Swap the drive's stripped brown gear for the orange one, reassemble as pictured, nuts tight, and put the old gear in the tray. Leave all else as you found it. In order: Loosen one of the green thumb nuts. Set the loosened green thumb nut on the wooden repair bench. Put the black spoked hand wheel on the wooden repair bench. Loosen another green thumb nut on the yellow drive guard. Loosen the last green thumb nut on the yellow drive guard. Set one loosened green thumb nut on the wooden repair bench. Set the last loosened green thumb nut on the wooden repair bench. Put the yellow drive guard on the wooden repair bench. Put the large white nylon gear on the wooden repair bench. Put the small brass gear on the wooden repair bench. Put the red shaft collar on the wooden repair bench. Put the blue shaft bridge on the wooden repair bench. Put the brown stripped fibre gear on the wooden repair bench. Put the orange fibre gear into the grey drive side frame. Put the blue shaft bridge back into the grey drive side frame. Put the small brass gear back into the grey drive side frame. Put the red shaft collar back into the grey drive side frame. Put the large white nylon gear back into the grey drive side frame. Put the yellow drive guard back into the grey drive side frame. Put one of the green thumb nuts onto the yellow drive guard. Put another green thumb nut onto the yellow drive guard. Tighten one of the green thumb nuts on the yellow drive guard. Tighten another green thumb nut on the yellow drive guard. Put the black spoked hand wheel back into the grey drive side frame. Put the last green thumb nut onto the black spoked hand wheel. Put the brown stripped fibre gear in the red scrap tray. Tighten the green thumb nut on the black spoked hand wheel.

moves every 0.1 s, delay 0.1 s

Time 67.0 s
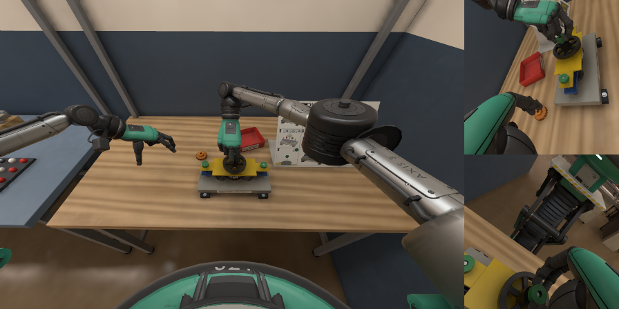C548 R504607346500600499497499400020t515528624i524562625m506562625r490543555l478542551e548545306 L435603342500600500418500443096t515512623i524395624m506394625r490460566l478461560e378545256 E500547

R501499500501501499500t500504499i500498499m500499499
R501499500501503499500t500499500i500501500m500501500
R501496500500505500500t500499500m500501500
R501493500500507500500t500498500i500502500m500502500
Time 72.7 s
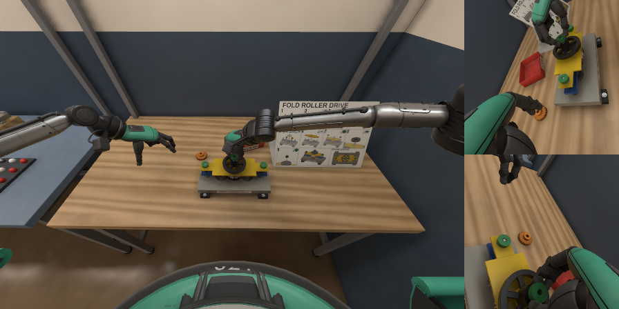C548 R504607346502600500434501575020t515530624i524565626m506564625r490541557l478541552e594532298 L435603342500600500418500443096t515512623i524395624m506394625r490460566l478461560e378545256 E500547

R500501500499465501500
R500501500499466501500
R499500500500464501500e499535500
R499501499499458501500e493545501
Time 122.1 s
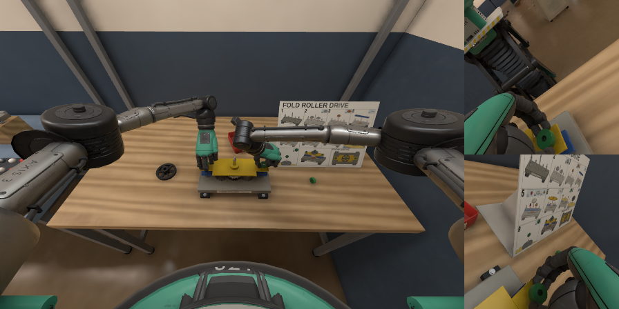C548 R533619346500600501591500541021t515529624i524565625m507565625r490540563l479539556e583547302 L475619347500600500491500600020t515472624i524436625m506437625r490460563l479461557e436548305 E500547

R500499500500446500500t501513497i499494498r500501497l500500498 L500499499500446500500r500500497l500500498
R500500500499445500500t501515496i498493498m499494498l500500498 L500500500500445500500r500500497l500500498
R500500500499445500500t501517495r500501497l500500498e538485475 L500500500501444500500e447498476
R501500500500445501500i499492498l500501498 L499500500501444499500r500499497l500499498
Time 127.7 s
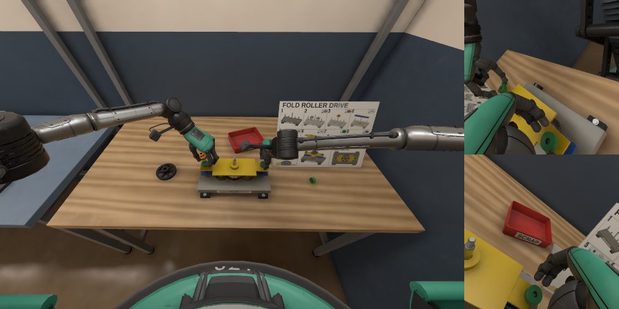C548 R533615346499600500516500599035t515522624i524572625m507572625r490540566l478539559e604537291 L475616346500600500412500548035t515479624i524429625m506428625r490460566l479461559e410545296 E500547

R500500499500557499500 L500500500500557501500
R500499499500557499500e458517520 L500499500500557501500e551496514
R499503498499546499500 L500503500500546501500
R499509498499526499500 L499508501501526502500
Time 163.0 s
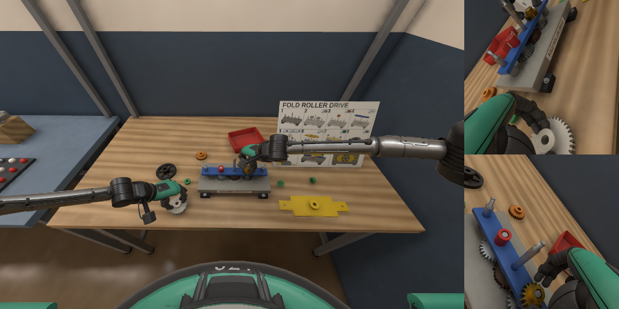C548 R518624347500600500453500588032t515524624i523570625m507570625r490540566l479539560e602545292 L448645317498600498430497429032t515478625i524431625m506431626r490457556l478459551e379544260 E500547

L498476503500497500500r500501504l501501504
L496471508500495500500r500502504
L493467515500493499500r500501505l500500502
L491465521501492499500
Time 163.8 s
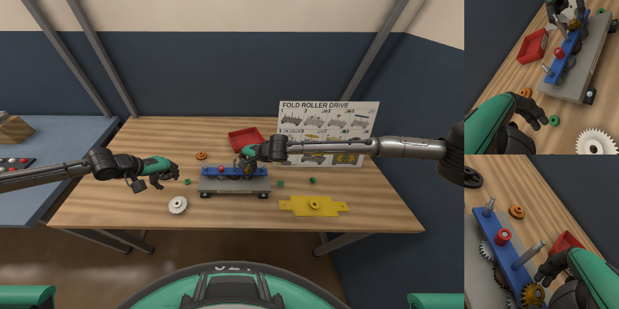C548 R518624347500600500453500588032t515524624i523570625m507570625r490540566l479539560e602545292 L442620329499600499442499419041t515481625i524426625m506425626r490460565l478460557e376538253 E500547

L490471522501494500500e501494503
L492475518501494500500l500500501e500494502
L493479515500495500500
L494482512500496500500
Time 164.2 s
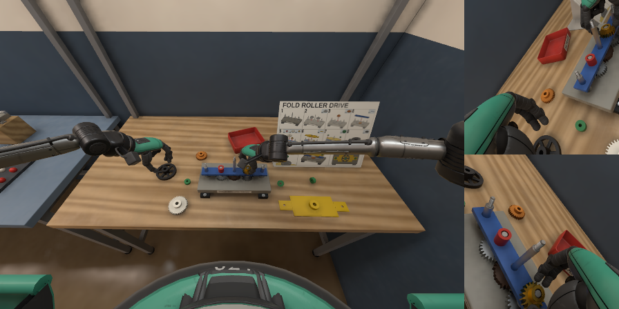C548 R518624347500600500453500588032t515524624i523570625m507570625r490540566l479539560e602545292 L438608338500600500450500413041t515481625i524426625m506425626r490460566l479461559e376535254 E500547

L497490507
hold
hold
hold
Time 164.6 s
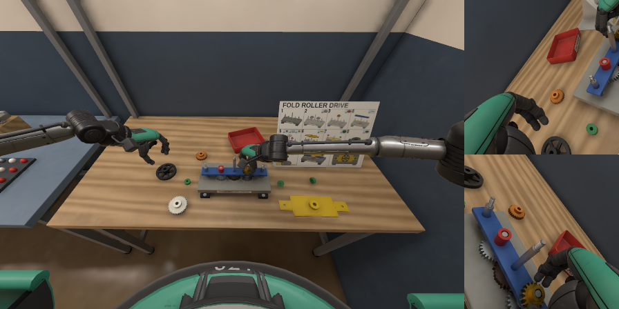C548 R518624347500600500453500588032t515524624i523570625m507570625r490540566l479539560e602545292 L436603342500600500453500412041t515481625i524426625m506425626r490460566l478461559e377533255 E500547

Rt500504500i500496500m500496500
hold
Rt500504500i500495500m500496500
Rt500504500i500495500m500496500
Ri500495500m500496500
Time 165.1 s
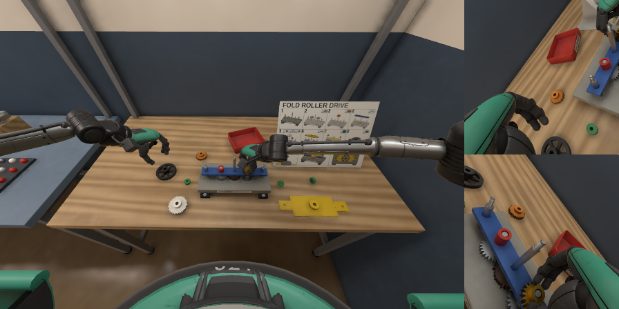C548 R518624347500600500453500588024t515527624i523566625m507566625r490540566l479539560e602545292 L436603342500600500453500412041t515481625i524426625m506425626r490460566l478461559e377533255 E500547

Rt500499500i500495500m500496500
Ri500497500m500501500
Rt500507498i500498499m500498499r500500499l500500499
Rt501515496i499496498m499496498r500500497l500500497
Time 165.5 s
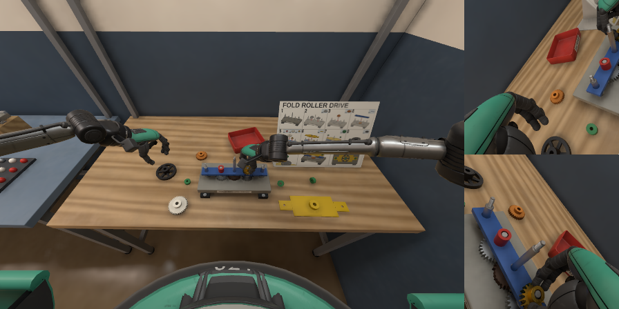C548 R518624347500600500453500588022t515527624i524562626m507564625r490540566l479539560e602545292 L436603342500600500453500412041t515481625i524426625m506425626r490460566l478461559e377533255 E500547

Rt501513497i499495498m499495498
R500498500t501506499i499496499m500498499r500500497
R500497500t501506498i499494498m500498499r500500497l501501497
R500494501t501508498i499493498m500497499
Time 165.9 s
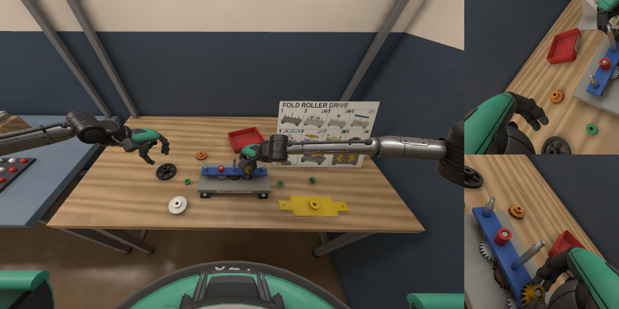C548 R518624347500600500453500588018t515530624i524563625m506563624r490540563l479539557e602545292 L436603342500600500453500412041t515481625i524426625m506425626r490460566l478461559e377533255 E500547

R500489500t502510498r500500497
R500483500m500496499r500501497l500500498
R500479500i499493498l500500498e504487499
R500481500r500501497l500500498
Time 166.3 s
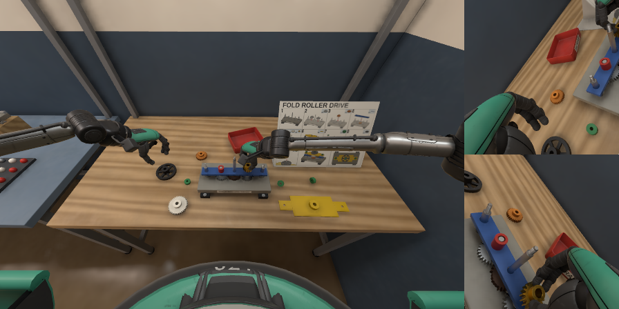C548 R518619347500600500453500588017t515530624i524562625m506562624r490540560l479540554e602543292 L436603342500600500453500412041t515481625i524426625m506425626r490460566l478461559e377533255 E500547

Rt501512497i499492498m500496499l500501498
Rt502514496i498491497m500495498r500501498
Rt502515495i498490497m500494498
R500499500m500494497r500501499l500501499
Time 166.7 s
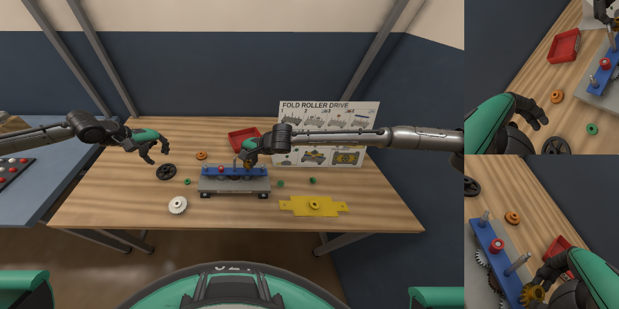C548 R518615347500600500453500588016t515531624i524562625m506562625r490541557l478541551e603540292 L436603342500600500453500412041t515481625i524426625m506425626r490460566l478461559e377533255 E500547

R502495500r500501499 L504500500t500499500i500501500m500501500
R505487500 L511501501t501494499i499503500m500503499r500500499
R513483500 L520503501t500497500i500502500m500503500r500499500
R523483500 L526504502t500497500i500501500m500502500r500499500
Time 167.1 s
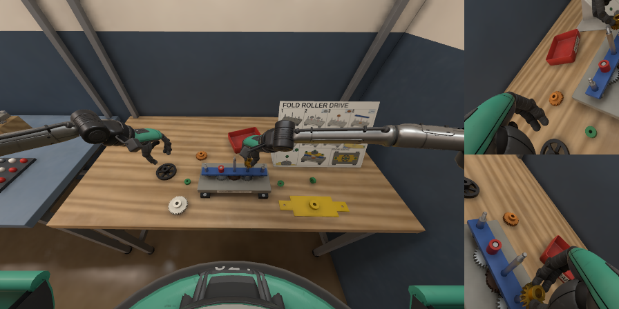C548 R519612347500600500453500588016t515531624i524562625m506562624r490542556l478542551e604539291 L439603342500600500453500412036t515478624i524427625m506427625r490460566l478461559e377533256 E500547

R535488500 L532505502t501492498i500504499m500504499r500500498l501500499
R544494499 L537505503t500498500i500501500m500501500r500501500l501500500
R551501499e526494469 L543506503t501493499i500504500m500504499r500500499l500500499
R554505499 L547507504t500502501i500499501m500500501r500500501l500500501e521501536
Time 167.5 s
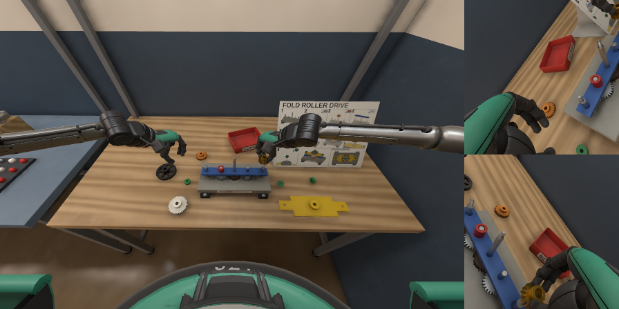C548 R535608347500600500453500588016t515531624i524562625m506562624r490542556l478542551e613536282 L453606343500600500453500412029t515474624i524430625m506430625r490460565l479461559e381533266 E500547

R552514499 L549507504t500503500e524501537
R548525499 L549507504t499505501i500499500e527503536
R545535499 L546508503m500499500e528504533
R544534500 L542505504
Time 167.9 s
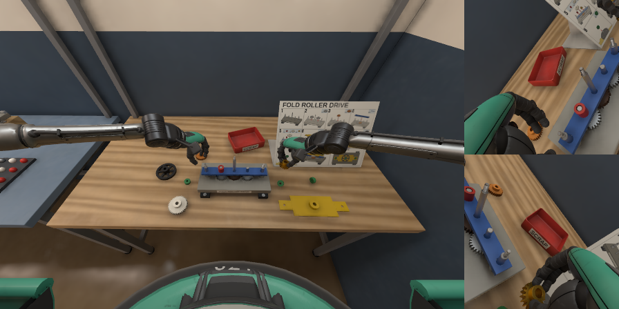C548 R556616346500600500453500588016t515531624i524562625m506562624r490542556l478542551e622536270 L474609345500600499453499412031t515476624i524430626m506430626r490460566l479461560e391534281 E500547

R542535499501501499500 L536508503501500500500
R538531499 L529512502
R531529499 L521516501
R524529499500500500500 L512517501
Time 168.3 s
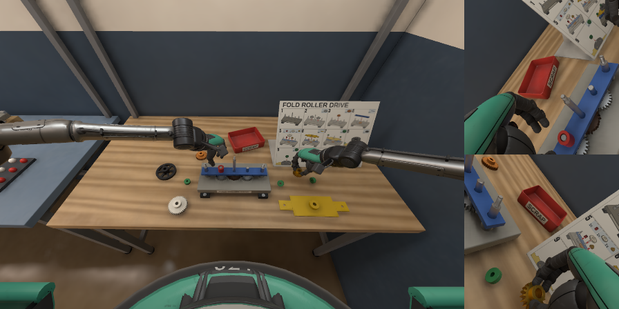C548 R572630346500600501453499588016t515531624i524562625m506562624r490542556l478542551e624539265 L488613347499600500453500412032t515477625i524430625m506430625r490460566l479461560e401537291 E500547

R515527499 L506514501
R507524499 L502507500
R501519500
R500514500
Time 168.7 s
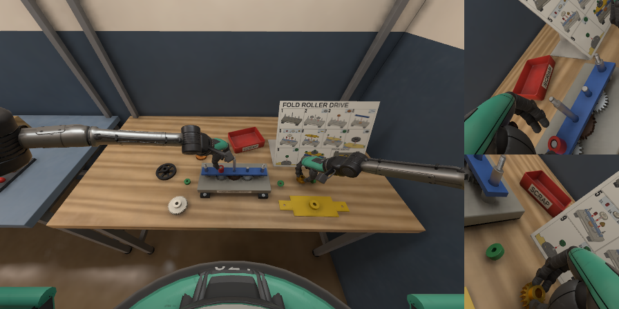C548 R578642346500600501453500588016t515531624i524562625m506562624r490542556l478542551e623542266 L490618347500600500453500412032t515477625i524430625m506430625r490460566l479461560e405540294 E500547

R500508500
R500504499
R500503499i499492497m500495498r499501500
hold
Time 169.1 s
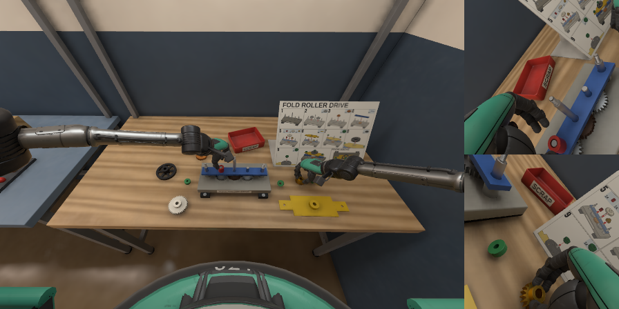C548 R578644347500600502453499588016t514530624i524561625m506562624r490542556l478542551e622544268 L490618347500600500453500412032t515477625i524430625m506430625r490460566l479461560e405540294 E500547

hold
hold
L500509500
L499518500
